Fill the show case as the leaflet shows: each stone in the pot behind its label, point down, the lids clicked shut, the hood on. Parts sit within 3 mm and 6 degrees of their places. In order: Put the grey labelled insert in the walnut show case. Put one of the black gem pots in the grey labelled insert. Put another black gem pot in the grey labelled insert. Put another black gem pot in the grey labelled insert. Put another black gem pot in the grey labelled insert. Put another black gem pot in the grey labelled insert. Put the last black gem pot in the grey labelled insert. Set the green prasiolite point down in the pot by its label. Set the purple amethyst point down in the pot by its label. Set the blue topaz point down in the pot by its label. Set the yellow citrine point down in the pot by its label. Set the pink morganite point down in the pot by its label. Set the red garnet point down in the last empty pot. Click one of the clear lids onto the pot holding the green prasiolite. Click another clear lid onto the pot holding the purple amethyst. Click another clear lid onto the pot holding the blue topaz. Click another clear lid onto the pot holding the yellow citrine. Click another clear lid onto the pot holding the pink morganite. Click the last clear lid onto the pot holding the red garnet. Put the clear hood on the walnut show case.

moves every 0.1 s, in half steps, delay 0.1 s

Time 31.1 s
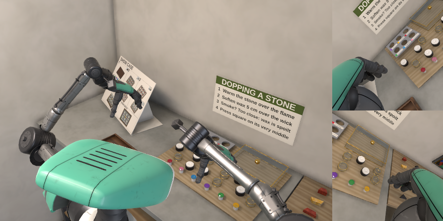C532 R541667422500600500582500557096t515488623i521606624m504606625r487607622l472604602e566631335 L464653490500600501418501443096t515512623i521394624m504394625r487393622l472396602e391665453

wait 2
Ri501500500r500489501l500498501
Ri502500500m501500500r500458494l502476507
Ri502500500m502500500r502437467l506446496
Rm502500500r503450448l507439468
Rl505462455
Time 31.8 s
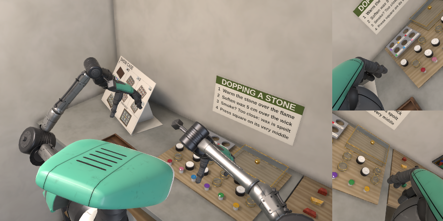C532 R541667421500600500582500557096t515488623i523605624m505606625r488562613l474576609e566631335 L464653490500600501418501443096t515512623i521394624m504394625r487393622l472396602e391665453

Rl501489465
Rl500500486
Rr500501495l501500495
Rl501501497
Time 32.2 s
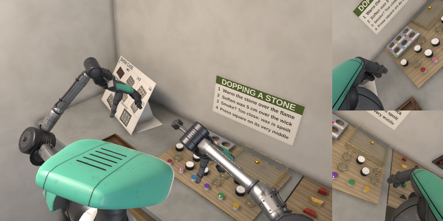C532 R541667421500600500582500557096t515488623i523606624m506606625r490539571l478538563e566631335 L464653490500600501418501443096t515512623i521394624m504394625r487393622l472396602e391665453

R496502501501502504500l500501497
R491504503503504509500r500500499l500501499
R486508507508506516500e502504499
R481510511510510524500e503504497
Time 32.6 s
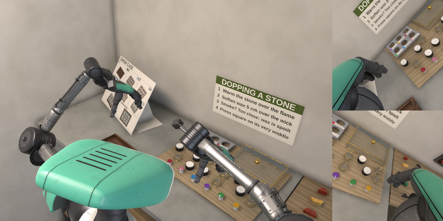C532 R540668422497600501583502556096t515488623i523606624m506606625r490540566l479539560e566631336 L464653490500600501418501443096t515512623i521394624m504394625r487393622l472396602e391665453

R475510513511512530500e506510498
R467510514511516538500e508514497
R459510516514520546500e508516497
R454508520514524552500e509520497
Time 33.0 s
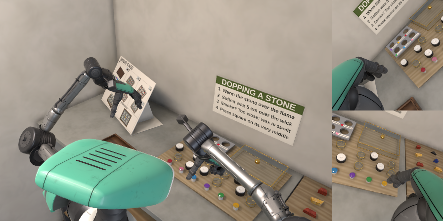C532 R533670425476596510586516549096t515488623i523606624m506606625r490540566l479539560e567633335 L464653490500600501418501443096t515512623i521394624m504394625r487393622l472396602e391665453

R448504522512530559500e509520497
R442498522509534569500e509522497
R436490522507538576500e511526496
R436480524502542584500e511528496
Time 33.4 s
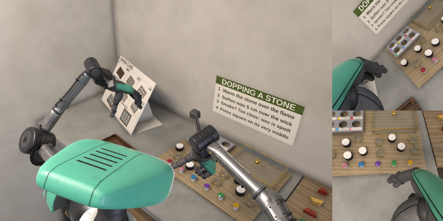C532 R521670430441576528580549534096t515488623i523606624m506606625r490540566l479539560e569637335 L464653490500600501418501443096t515512623i521394624m504394625r487393622l472396602e391665453

R439470526496546592500e509526497
R446462527490550599500e511534496
R457450528484554605500e511534494
R470442530476556612500e511538494
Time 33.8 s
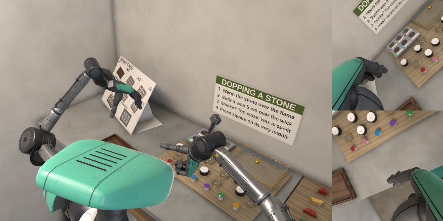C532 R507663437419529552539591510096t515488623i523606624m506606625r490540566l479539560e570643335 L464653490500600501418501443096t515512623i521394624m504394625r487393622l472396602e391665453

R485438531467554617500e509536495 L499498498
R504440535458552623500e509540495
R523440536452550629500e508540493
R542448536447548633500e508544493
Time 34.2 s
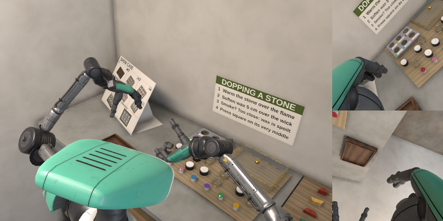C532 R504648445444483581455589488096t515488623i523606624m506606625r490540566l479539560e572650334 L464653490500600501418501443096t515512623i521394624m504394625r487393622l472396602e391665453

R559458536442544637500
R573470538441540641500
R589480537441538648500
R607488534447538652500
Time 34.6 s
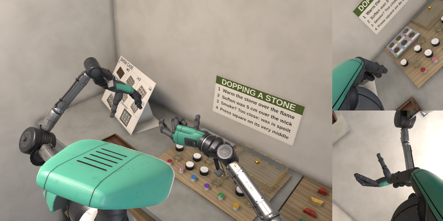C532 R518639454493491599400502493096t515488623i523606624m506606625r490540566l479539560e574658332 L464653490500600501418501443096t515512623i521394624m504394625r487393622l472396602e391665454

R624494527458542646500
R630498514470546625500
R631498499479550596500
R626502484481554572500e503516480
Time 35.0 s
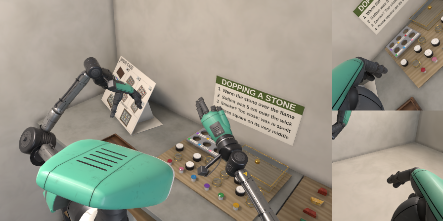C532 R544639460512529595451418531096t515488623i523606624m506606625r490540566l479539560e574666329 L464653490500600501418501443096t515512623i521394624m504394625r487393622l472396602e391665454

R612512469477554557500e502514482
R598528459473550550500e502512482
R588542450469546545500e503510480
R581552440466542542500e503508480
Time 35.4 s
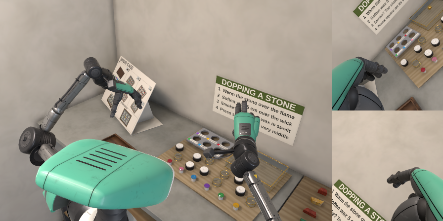C532 R569643453526553580509416553096t515488623i523606624m506606625r490540566l479539560e575668325 L464653490500600501418501443096t515512623i521394624m504394625r487393622l472396602e391665453

R574562432463538538500e503508478
R567566426461536535500e503508478
R563566419460534531500e503510478
R555566415461530528500e502510476
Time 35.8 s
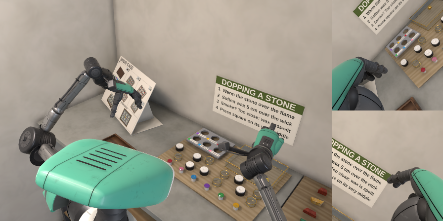C532 R585657438526579556548439563096t515488623i523606624m506606625r490540566l479539560e576671320 L464653490500600501418501443096t515512623i521394624m504394625r487393622l472396602e391665453

R548562413462528526500e500508477
R538556415464524523500e500508481
R529548420465520521500e500508483
R519542428469516519500e501506485
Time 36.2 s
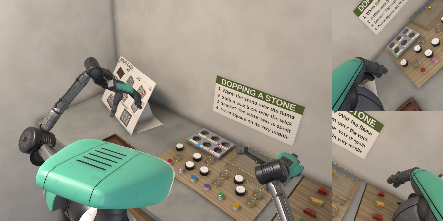C532 R595671419517594528571469563096t515488623i523606624m506606625r490540566l479539560e576673315 L464653490500600501418501443096t515512623i521394624m504394625r487393622l472396602e391665453

R514532436472514518500e499504485
R510526444476510515500e500502487
R505520454481508511500e500502489
R502516463486506509500e500504494
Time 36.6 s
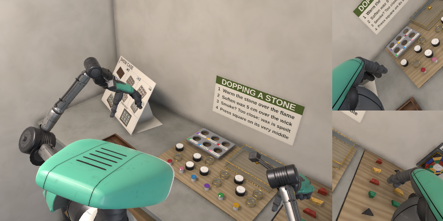C532 R597679404505600508580491559096t515488623i523606624m506606625r490540566l479539560e576674311 L464653490501600501418501443096t515512623i521394624m504394625r487393622l472396602e391665453

R500508477489504506500
R500504487
R501502496496500501500
hold
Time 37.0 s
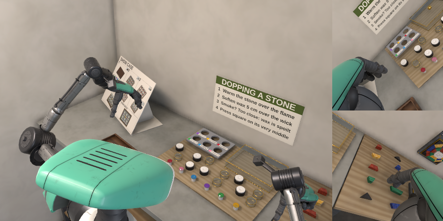C532 R597682398501600500582499557096t515488623i523606624m506606625r490540566l479539560e576675310 L464653490500600501418501443096t515512623i521394624m504394625r487393622l472396602e391665453

R500498500
hold
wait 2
B500504502
B502514507
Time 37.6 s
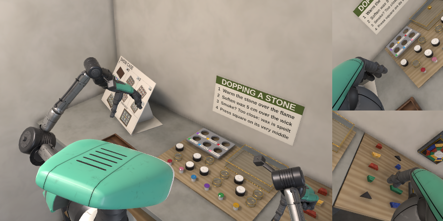C532 R597682398500600500582500557096t515488623i523606624m506606625r490540566l479539560e576675310 L464653490500600501418501443096t515512623i521394624m504394625r487393622l472396602e391665453

B503526513
R493498511500500500500 B504538519
B505547524
B505552527
